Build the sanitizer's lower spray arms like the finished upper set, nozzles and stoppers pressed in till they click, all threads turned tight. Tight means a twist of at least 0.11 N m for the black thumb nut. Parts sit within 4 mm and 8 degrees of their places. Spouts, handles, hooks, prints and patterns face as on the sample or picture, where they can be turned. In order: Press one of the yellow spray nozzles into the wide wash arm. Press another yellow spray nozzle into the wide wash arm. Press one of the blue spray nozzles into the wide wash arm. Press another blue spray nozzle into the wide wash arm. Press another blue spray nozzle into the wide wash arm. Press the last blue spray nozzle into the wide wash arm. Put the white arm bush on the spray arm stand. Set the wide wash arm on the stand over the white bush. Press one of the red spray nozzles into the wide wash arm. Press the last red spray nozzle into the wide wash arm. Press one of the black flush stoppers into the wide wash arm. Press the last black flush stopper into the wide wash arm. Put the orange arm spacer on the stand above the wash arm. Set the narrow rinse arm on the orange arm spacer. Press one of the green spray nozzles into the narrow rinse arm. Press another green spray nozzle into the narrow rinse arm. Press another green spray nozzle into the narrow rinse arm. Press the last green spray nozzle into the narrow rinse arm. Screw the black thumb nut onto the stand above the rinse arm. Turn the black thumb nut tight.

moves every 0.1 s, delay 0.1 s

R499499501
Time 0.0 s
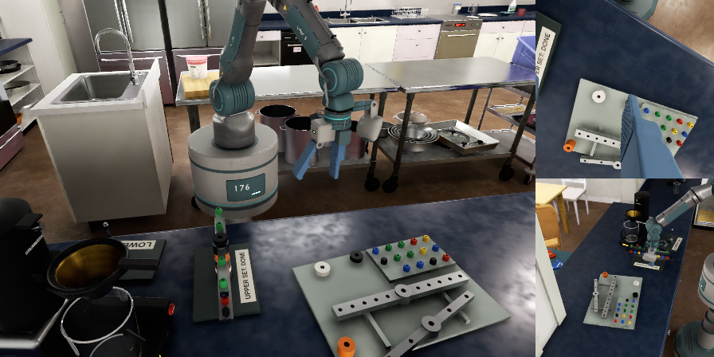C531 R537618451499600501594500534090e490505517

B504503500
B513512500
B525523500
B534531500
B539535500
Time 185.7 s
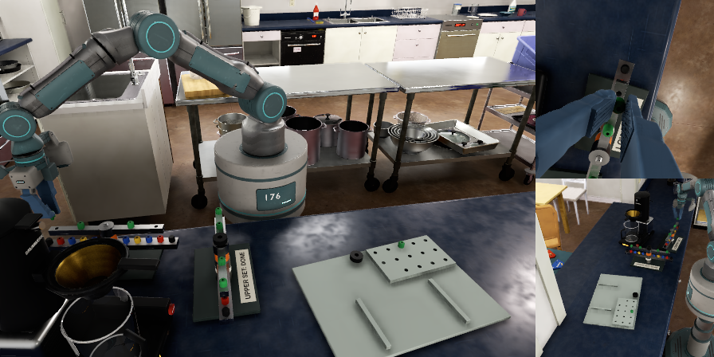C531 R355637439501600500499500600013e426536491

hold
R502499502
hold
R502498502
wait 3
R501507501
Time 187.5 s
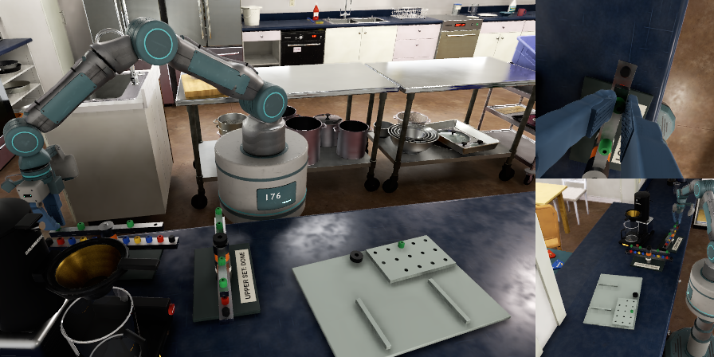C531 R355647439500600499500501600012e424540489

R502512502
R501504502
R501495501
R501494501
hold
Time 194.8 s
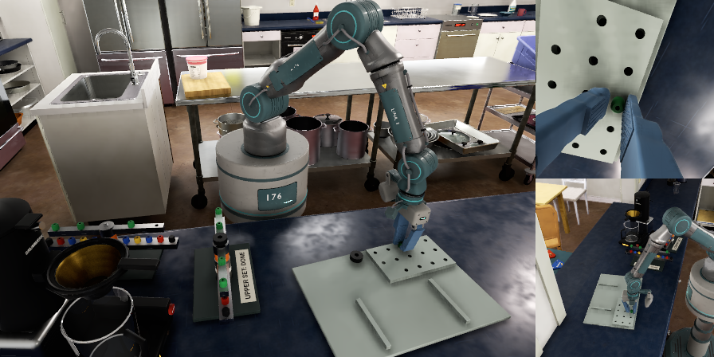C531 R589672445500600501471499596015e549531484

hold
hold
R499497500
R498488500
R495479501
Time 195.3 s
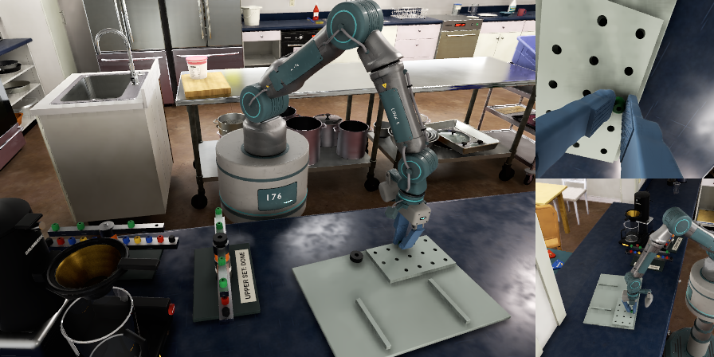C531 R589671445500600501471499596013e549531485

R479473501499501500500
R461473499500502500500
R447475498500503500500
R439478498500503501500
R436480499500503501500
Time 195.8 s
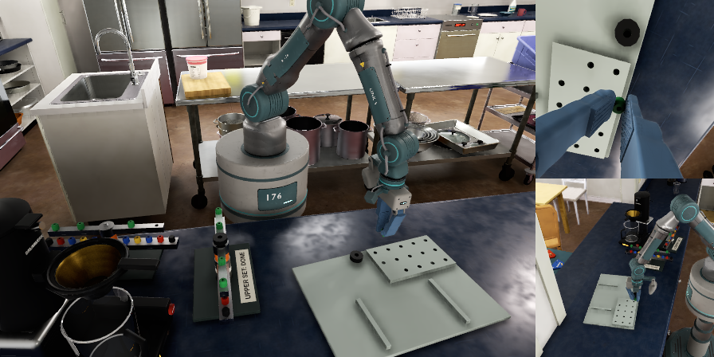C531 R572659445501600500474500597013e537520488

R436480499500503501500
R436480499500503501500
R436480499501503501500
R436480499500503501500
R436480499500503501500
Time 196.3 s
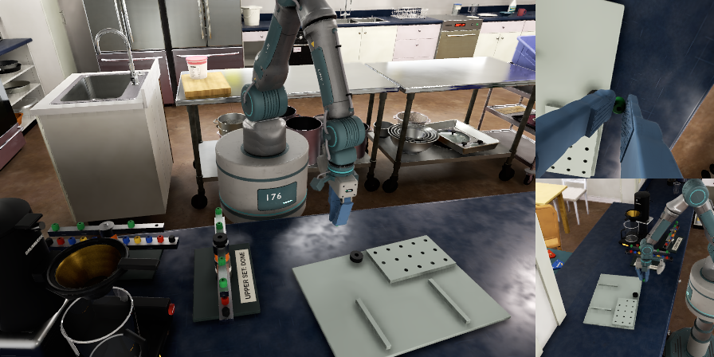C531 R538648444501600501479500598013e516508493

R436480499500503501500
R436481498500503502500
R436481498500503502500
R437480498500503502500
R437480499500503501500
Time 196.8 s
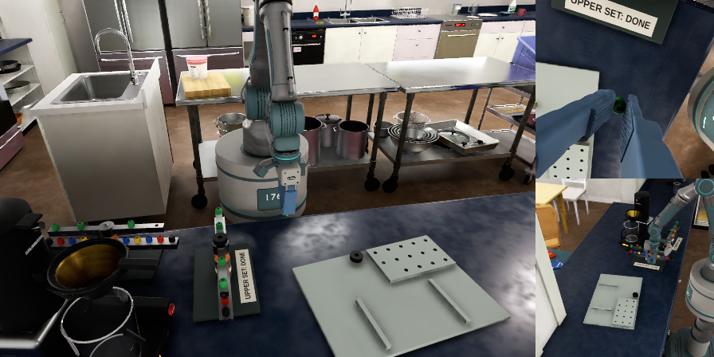C531 R504638443501600500485500599013e498502502

R437481499500503501500
R436483499500503502500
R435486498500503502500
R435492498501503501500
R434498498501503501500
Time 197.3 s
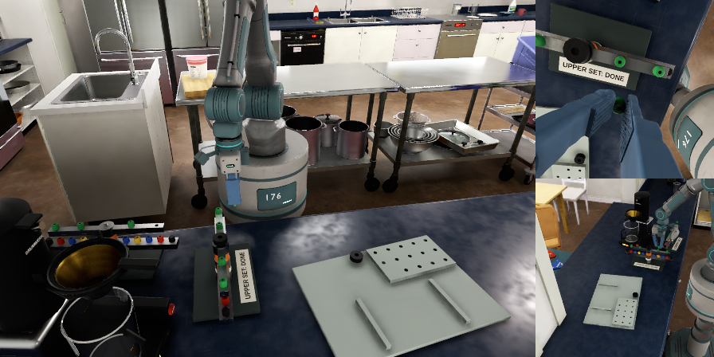C531 R471630442502600500490500600013e487499508

R434501498500504502500
R435502499500504502500
R439506499500503502500
R445510499500502501500
R454511499500502501500
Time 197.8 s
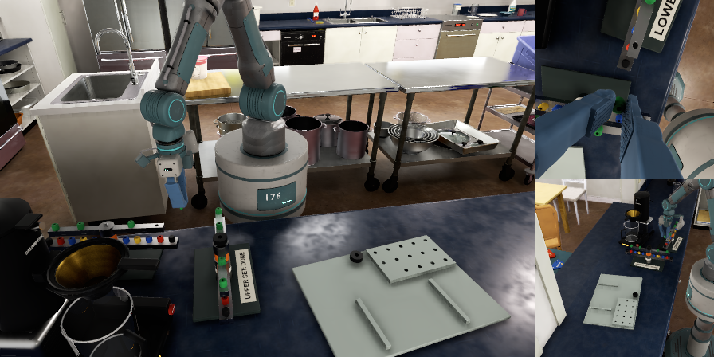C531 R437632441502600501496499600013e473503502

R462510499
R473509500500501502500
R483508501
R492504501
R498501501
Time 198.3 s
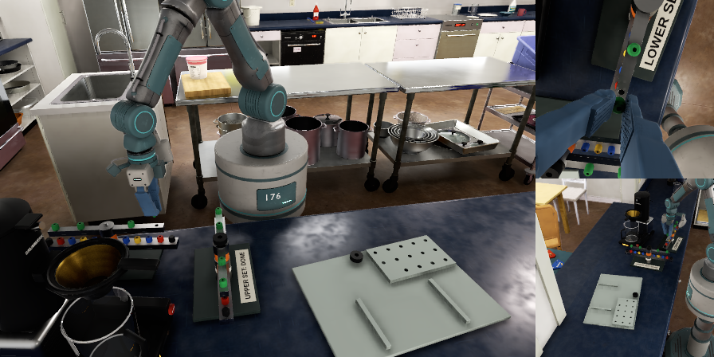C531 R421637440501600501498499600013e462509497

hold
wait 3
R502499502
hold
hold
R501498501
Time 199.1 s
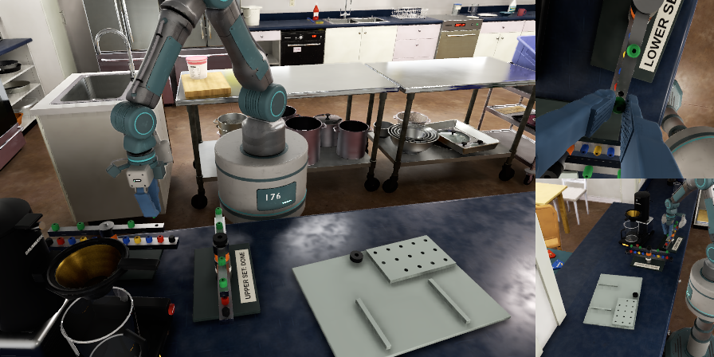C531 R421638441500600501498499600013e462509496

hold
R501500501
R500507502
R500514503499499500500
R500515503
R501512503500499500500
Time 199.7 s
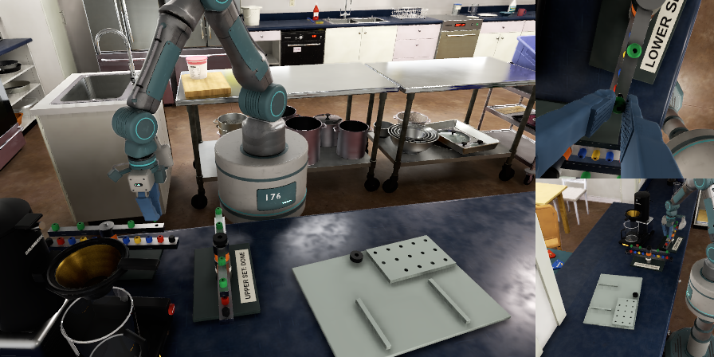C531 R421642441501600500498500600013e461510495

R501510502
R501509502
R501510502
R501511502
R501513502
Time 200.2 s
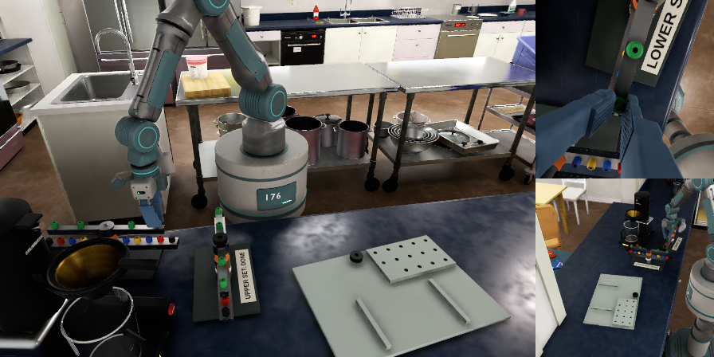C531 R421647441500600500497500600013e459512492

R501515502
R501512502
R501511502
R501502502
R500494501
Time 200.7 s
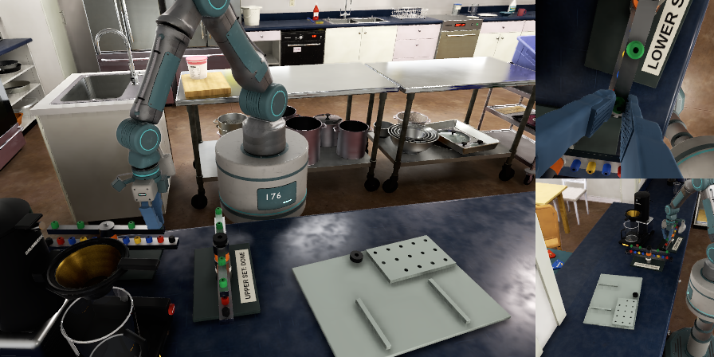C531 R421648441500600500497500600013e458513491

R500493499
R500495498
hold
hold
hold
R501498501499500500510
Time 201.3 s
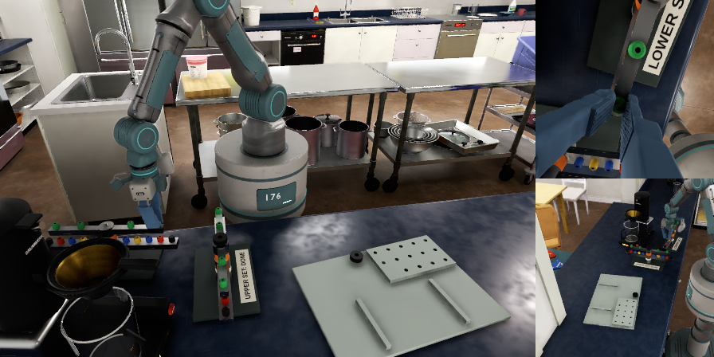C531 R421647440501600501497499600013e459513492

hold
hold
hold
R500495502
R500489502
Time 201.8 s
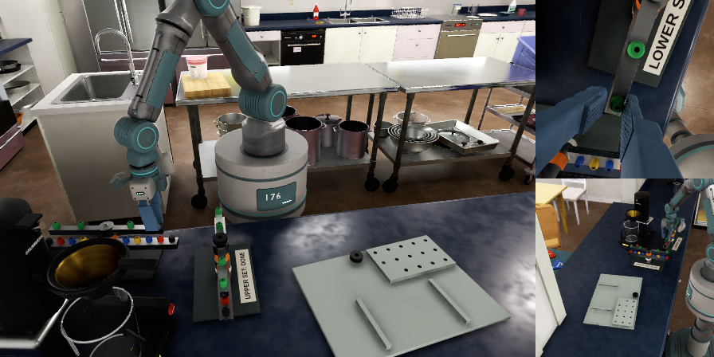C531 R421646440501600500497500600023e459512492

R508481502500499500521
R521475502
R537473501500498500500
R552477501500497500500
R562484500500497500500
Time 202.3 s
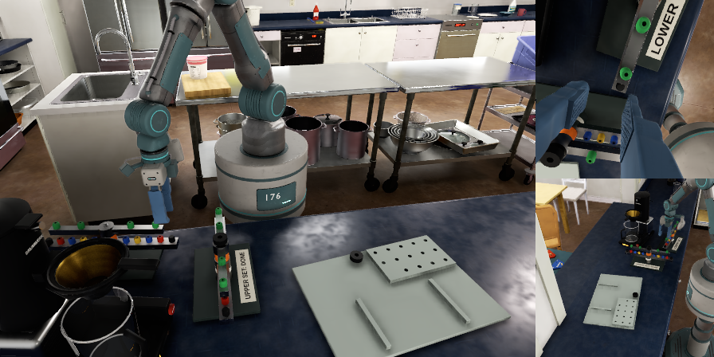C531 R432636440500600500495500600044e467507498

R565490500500497500500
R565494500500496499500
R565497500500496499500
R566500500500496499500
R566503500500496499500
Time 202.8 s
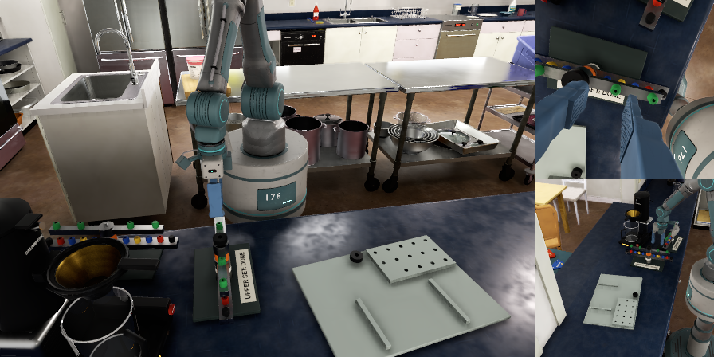C531 R466632439499600500488500599044e483501504

R565509501500497498500
R563518500500497498500
R561524500500497499500
R561526500500497499500
R561526500500496498500
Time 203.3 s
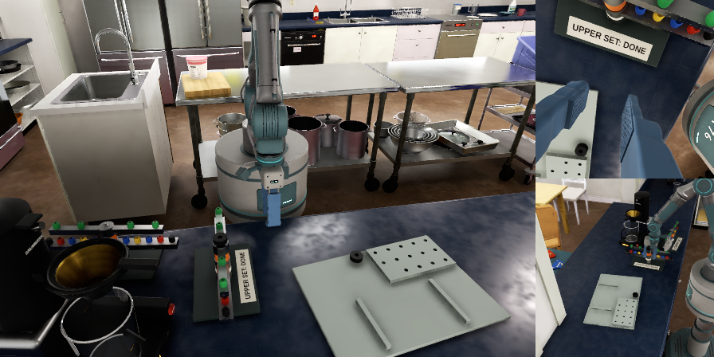C531 R500640439499600500482499598044e495502500

R560527500500496498500
R560527500500497499500
R560527500500497499500
R558525500499497499500
R554524500499497498500
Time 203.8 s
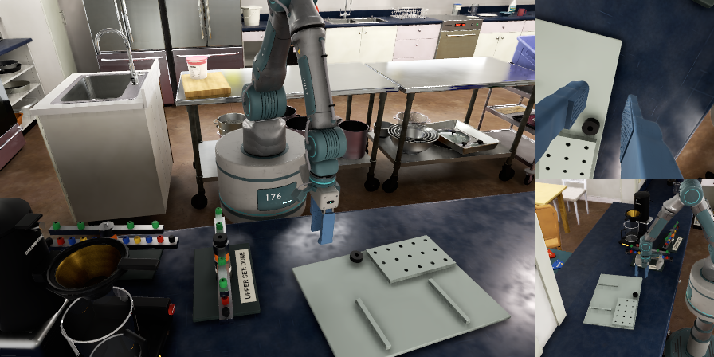C531 R532655438499600501476499597044e511510488

R547521500500497498500
R539519500
R529516500500499499500
R520513500500499499500
R511509500
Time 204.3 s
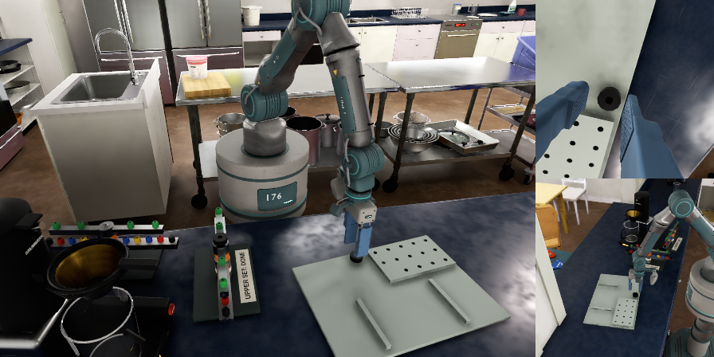C531 R553665438499600501472499596044e527520481

R504503500
hold
hold
hold
hold
hold
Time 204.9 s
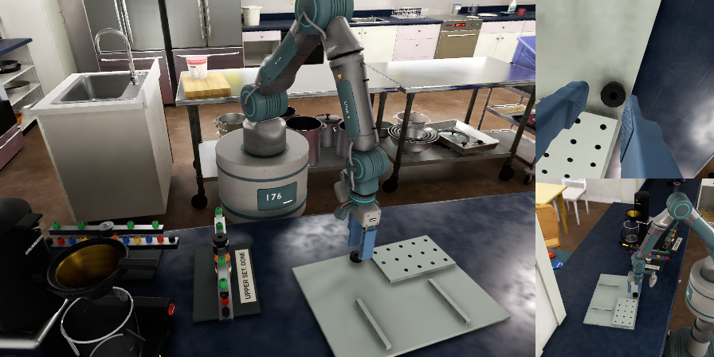C531 R555667438500600501472499596044e529522480

R498499500
hold
R498499500
hold
R499499501
R499500501
R499507503499499500500
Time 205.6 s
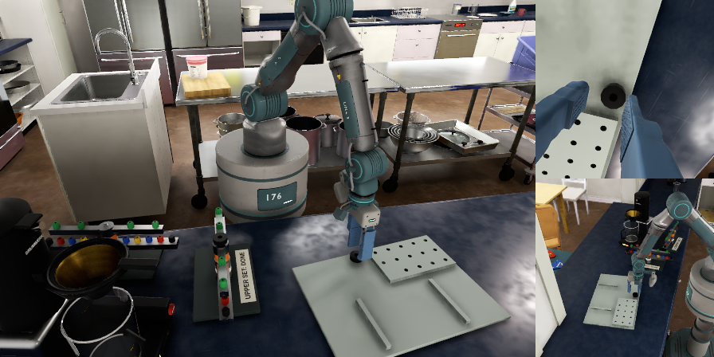C531 R555667438500600501472499596044e529522480

R499514505
R499517504
R499514501
R500508499
R500502498500500500460
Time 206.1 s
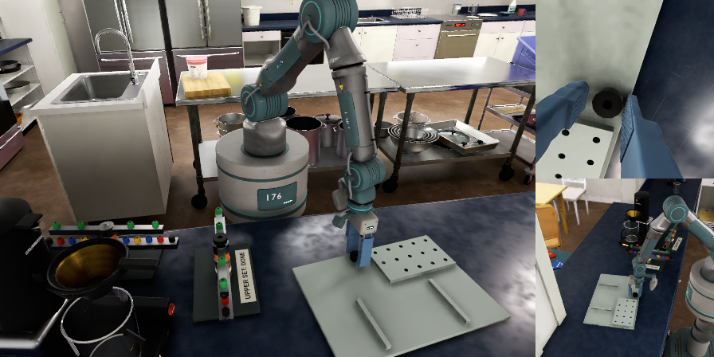C531 R555674438500600500471500596044e531526477

R500500499500500500460
R499499500500500500460
R499499501500500500461
hold
hold
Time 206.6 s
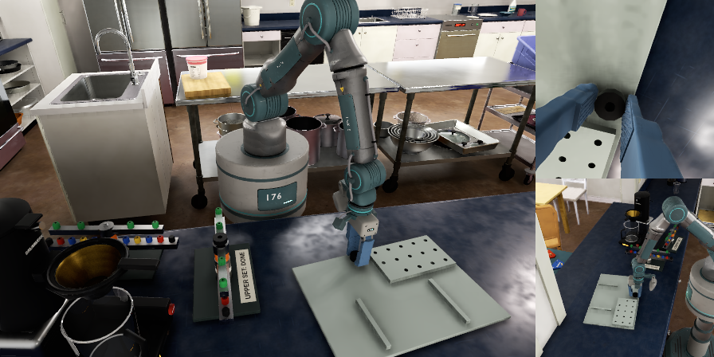C531 R555675438499600500471500596034e532527476

R499497501
R499489501
R497480501
R485472501
R471468501500499500500
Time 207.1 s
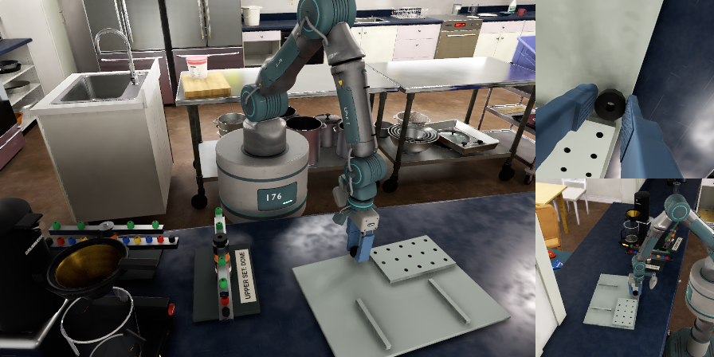C531 R554669438500600500471500596034e530524478

R456468501
R447471501500499500500
R443473501
R442473502500499501500
R442473502500498501500
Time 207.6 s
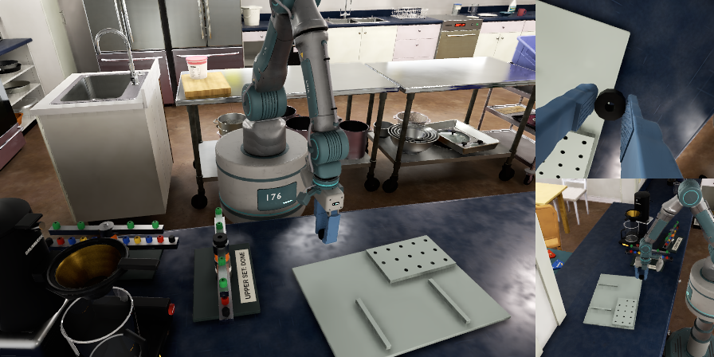C531 R529654438501600500470500595034e513511487

R443473502
R443473502500499501500
R443473502
R443473502501499502500
R443474501501498502500
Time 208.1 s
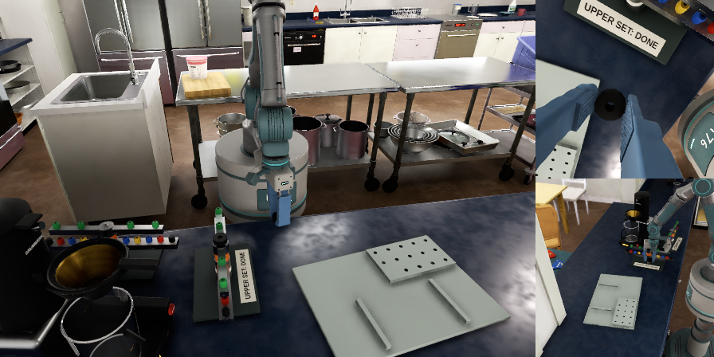C531 R498640439502600500467501595034e496503499

R441479501
R439485502500499501500
R438492502500498501500
R438497502
R438499501500499502500
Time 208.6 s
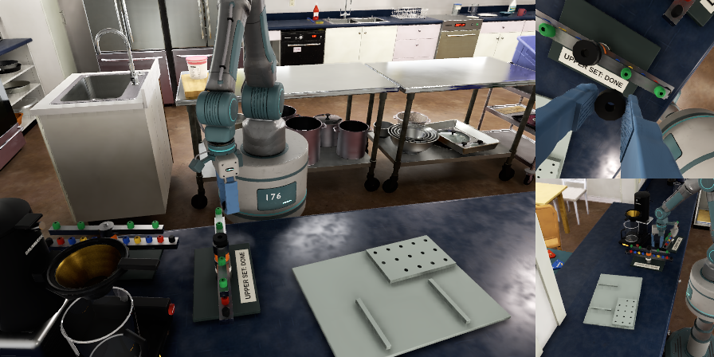C531 R467632440502600500464500593034e485501505

R437500502500499502500
R437501502500498501500
R437503502
R437504502500499502500
R438505502500499502500
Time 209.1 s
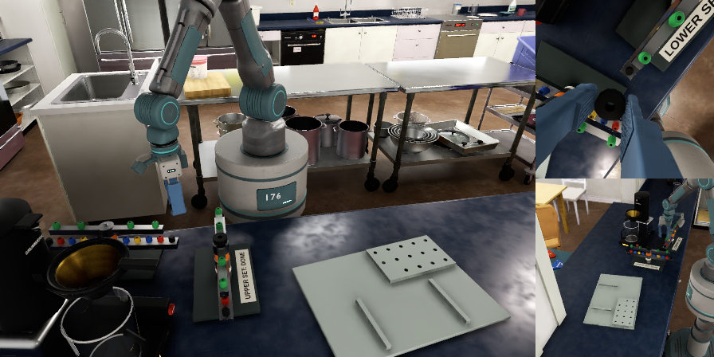C531 R433633441502600500462500593034e471504501

R438505502500498501500
R439506502500498501500
R443506501
R449505501500499502500
R457504502
